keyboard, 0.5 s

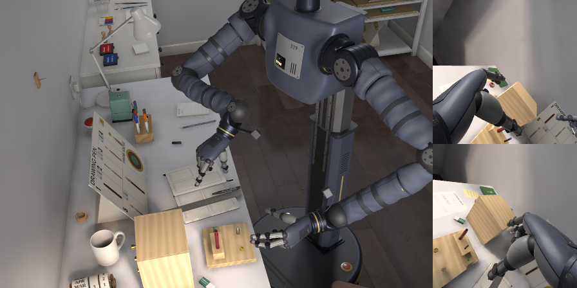R -80 1006 1105, -13 98 -11, -74 -17 -65, 72, tips 15 -12 123, 15 105 124, 6 44 74, -10 40 66, -21 39 60. L 64 1034 923, -91 10 41, 41 0 91, 96, tips 15 12 123, 23 -106 124, 6 -106 125, -10 -40 66, -21 -39 60. Base. Camera 1268, -4 62 78, 100 6 0

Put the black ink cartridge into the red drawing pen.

R> f16 L> f16
